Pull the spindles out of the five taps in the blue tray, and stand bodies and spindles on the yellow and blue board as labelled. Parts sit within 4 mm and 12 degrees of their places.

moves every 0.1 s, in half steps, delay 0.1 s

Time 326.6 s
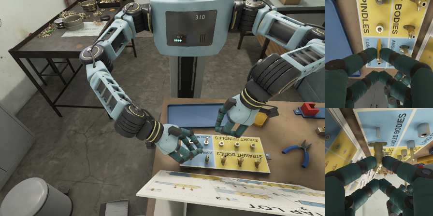C547 R517621317580560492512497599005t518490629i519511630m481505630r481495630e435583389 L540612330472596507489504401001t519508630i519491631m481494630r481506630e612572376

Ri501485493
hold
hold
R501500503502500501500
R502502501504500500500
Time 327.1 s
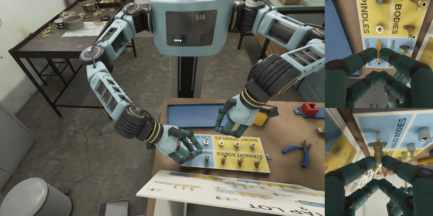C547 R517622317579560491513497599005t518490630i519511630m481505630r481495630e435584389 L540612330472596507489504401001t519508630i519491631m481494630r481506630e612572376

R502504501507500499500
R502506501
R501506503
R501508503 Lt500492497i500516492
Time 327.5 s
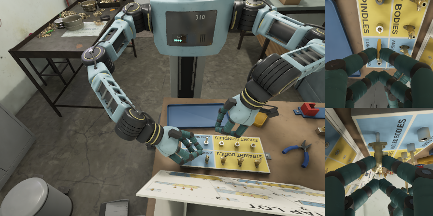C547 R517623317580560493513494599005t518490630i519511630m481505630r481495630e437584388 L540612330472596507489504401001t519508630i519491631m481494630r481506630e612572376

R500508504
R500510504
R500510504
R499512502
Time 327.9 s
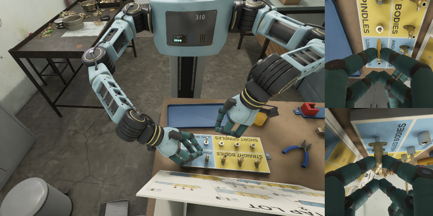C547 R518625317580560493513494599005t518490630i519511630m481505630r481495630e437585388 L540612330472596507489504401001t519508631i519491631m481494630r481506630e612572376

R499510502
hold
hold
hold
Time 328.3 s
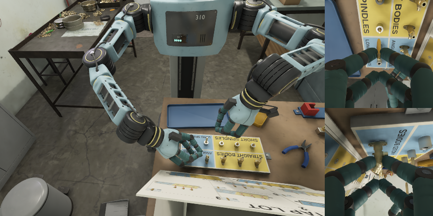C547 R518626317580560494513494599005t518490630i519511630m481505630r481495630e437586388 L540612330472596507489504401001t519508631i519491631m481494630r481506630e612572376

hold
Rt500506498i500491497m500490496r500509496
Rt500501499i500498499m500498499r500502499
Rt500498500i500502500m500502500r500498500
Rt500496500i500504500m500504500r500496500
Rt500492500i500508500m500511500r500489500
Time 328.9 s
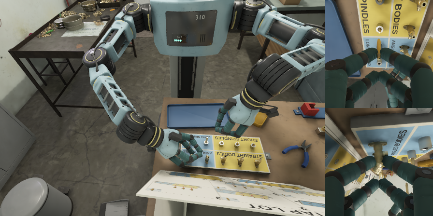C547 R517626317580560493513494599008t518488630i519513630m481507631r481493631e437586388 L540612330472596507489504401001t519508631i519491631m481494630r481506630e612572376

Rt500491501i500509500m500511500r500489500
Rt500495501i500504501m500510500
hold
Rr500497500
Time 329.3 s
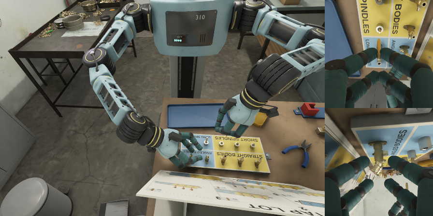C547 R517626317580560493513494599024t518480631i519520631m481517631r481483631e437586388 L540612330472596507489504401001t519508631i519491631m481494630r481506630e612572376

hold
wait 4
R497494503
R492488503
R485472504
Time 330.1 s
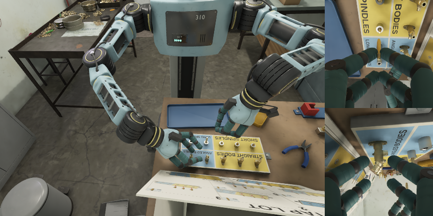C547 R517626317580560493513494599023t518480631i519519631m481520631r481480631e437586388 L540612330472596507489504401001t519508631i519491631m481494630r481506630e612572376

R478446505
R468422512497498501500
R455402525496492505500 Lt500491496i500515493
R442404548488478512500e451442519
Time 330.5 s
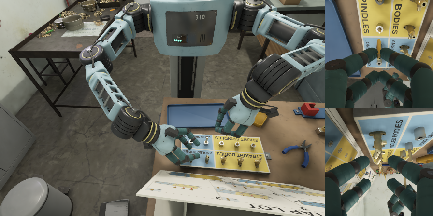C547 R514620317580560493513494599023t518480631i519519631m481520631r481480631e434583389 L540612330472596507489504401001t519508631i519491631m481494630r481506630e612572376

R427424581476456528500e442442530
R416450609465430543500e445444532 L497498503
R409472630458404553500e450450532 L489500504
R404482641457384555500e462450529 L475502506
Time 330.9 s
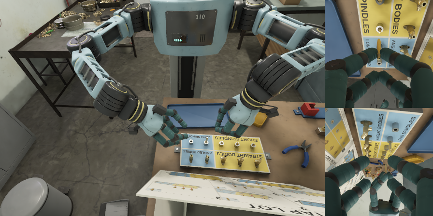C547 R504607327573569500495506600023t518480631i519519631m481520631r481480631e425574394 L540612330472596507489504401001t519508631i519491631m481494630r481506630e612572376

R402488644464372554500 L449508510
R402492644472364551500 L422510512
R403492642483362545500 L401512514
R410494632493368539500 L392518514
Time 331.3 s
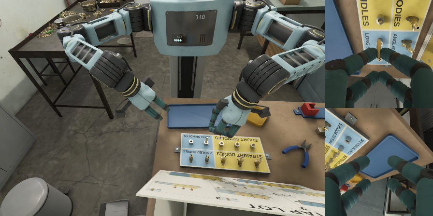C547 R489606349544588519435516574023t518480631i519519631m481520631r481480631e418567399 L534613331473596507489505401001t519508631i519491631m481494630r481506630e608573374

R425494609501390531500 L396528516
R445496580502420523500 L412536514497500501500
R469496547505452513500 L438542511
L464540507
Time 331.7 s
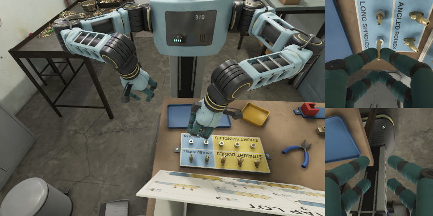C547 R475605368511594532403504522023t518480631i519519631m481520631r481480631e415565403 L518616333473596508489505401001t519508631i519491631m481494630r481506630e596574370

L485532504
L497520503
L499510502
hold
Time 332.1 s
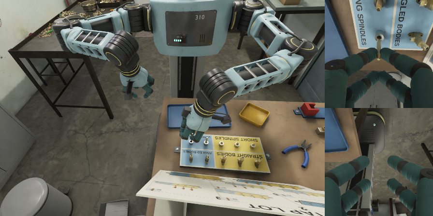C547 R473605370505594534401501512023t518480631i519519631m481520631r481480631e415565403 L513622333473596507489504401001t519508631i519491631m481494630r481506630e593576370

hold
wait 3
L503498503
R503498503 L505498504
hold
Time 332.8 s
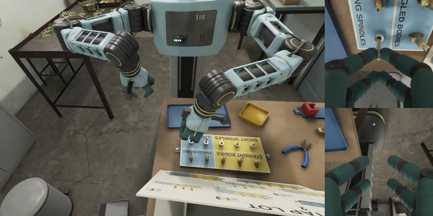C547 R473605370505594534401501512023t518480631i519519631m481520631r481480631e415565403 L513623333472596507489504401001t519508631i519491631m481494630r481506630e593576370

hold
hold
L502502501497500501500
L499506502495500502500
L499508502
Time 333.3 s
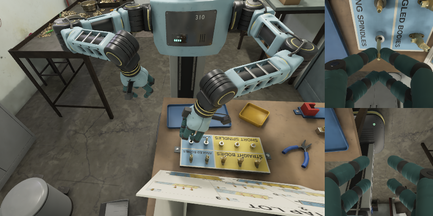C547 R474605371505594534401501512023t518480631i519519631m481520631r481480631e415565403 L513623333472596506489503401001t519508631i519491631m481494630r481506630e594576370

L501508503
hold
hold
hold
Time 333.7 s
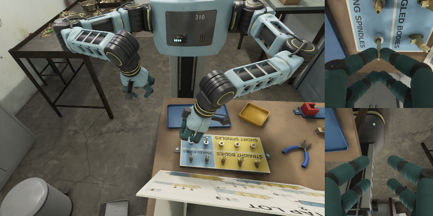C547 R474605371505594534401501512023t518480631i519519631m481520631r481480631e415565403 L513624333472596504489501401001t519508631i519491631m481494630r481506630e594577370

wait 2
L501504503
L501508503
L501512503
L501514503t500493497i500511496m500509496r500491496
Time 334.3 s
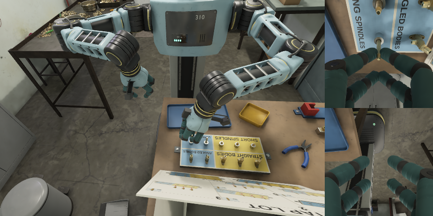C547 R474605371505594534401501512023t518480631i519519631m481520631r481480631e415565403 L513625333472596504489501401001t519508631i519491631m481494630r481506630e594577370

Lt500497499i500504499m500503499r500497499
Lt500501500i500499500m500499500r500501500
Lt500504500i500497500m500497500r500503500
Lt500505500i500495499m500495500r500505500
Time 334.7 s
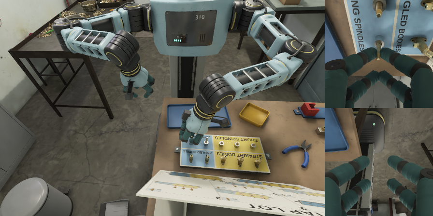C547 R474605371505594534401501512023t518480631i519519631m481520631r481480631e415565403 L513627334472596505489501401002t519509631i519490631m481494630r481507630e594578370

Lt500506500i500494499m500493500r500506500
Li500496500r500506501
Lm500495501r500505501
hold
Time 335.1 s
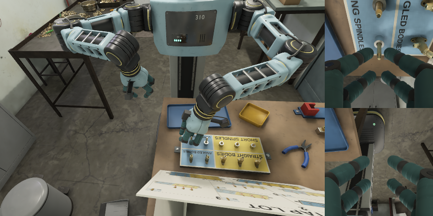C547 R474605371505594534401501512023t518480631i519519631m481520631r481480631e415565403 L513627334472596504489501401014t519515631i519485631m481488630r481512630e594578370

hold
hold
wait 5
Rt500488500i500512500m500512500r500488500e503488499 L502484501t500512500i500489500m500488500r500512500
R502496501t500487500i500514500m500513500r500487500 L504468502t500517500i500483500m500482500r500518500
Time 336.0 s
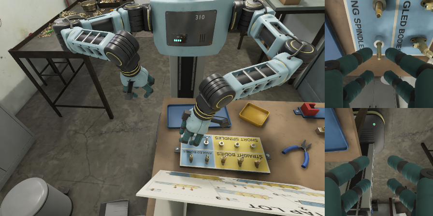C547 R474605371505594534401501512023t518480631i519519631m481520631r481480631e415565403 L513627334472596504489501401016t519516631i519484631m481485631r481515631e594578370

R501490503m500512500 L515446505
R501486503r500494500e502482501 L531434510
R501484503 L559434514
R502482501 L584440519
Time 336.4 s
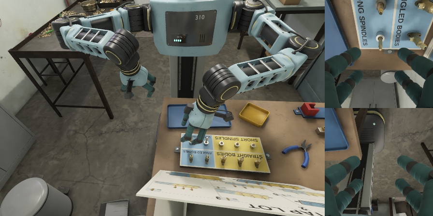C547 R474604371505594534401501512049t518468631i519532631m481532631r481468631e415563403 L515619334472596504489501401048t519532631i519468631m481468631r481532631e596576370

R504482502 L604452524
R504482502 L615456527
R501482503 L620460527
R501482503 L622462528
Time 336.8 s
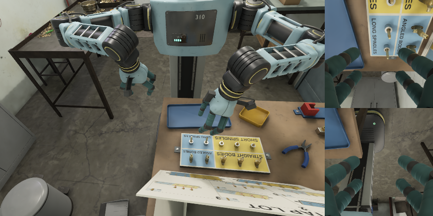C547 R474601370505594534401501512050t518467631i519533631m481533631r481467631e415561403 L531611337471596504489500401049t519533631i519467631m481467631r481533631e609573374

R501482503499498502500 L622462528
R501482503e504482500 L622462528
R501486503e504480502 L622462528
R501488503500500500500e503478503 L622462528
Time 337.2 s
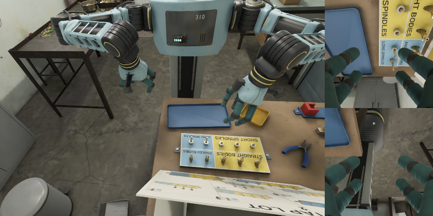C547 R474599371504594534401500511050t518467631i519533631m481533631r481467631e416559403 L549605341471596503489500401049t519533631i519467631m481467631r481533631e624571382

L620464527
R499496502 L614466526
L593472523
L571478518
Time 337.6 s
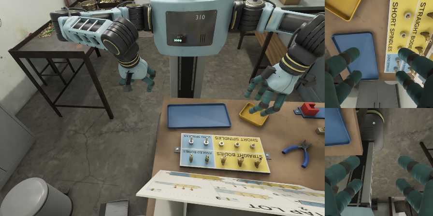C547 R474597371504594534401500511050t518467631i519533631m481533631r481467631e416557404 L568599345471596504489500401049t519533631i519467631m481467631r481533631e635570393

L543486511
hold
hold
hold
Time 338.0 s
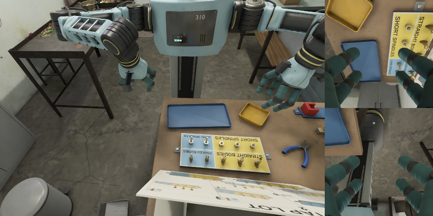C547 R474598371504594534401500511050t518467631i519533631m481533631r481467631e416556404 L575597346471596504489501401049t519533631i519467631m481467631r481533631e639569398

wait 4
R497500503 L497498503
hold
hold
hold
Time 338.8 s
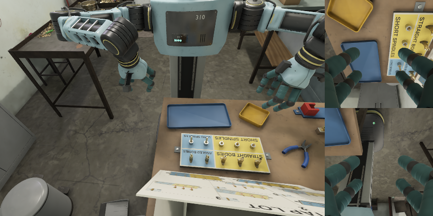C547 R474598371504594534401500511050t518467631i519533631m481533631r481467631e416557404 L575597347472596504489501401049t519533631i519467631m481467631r481533631e639569398

hold
hold
hold
hold
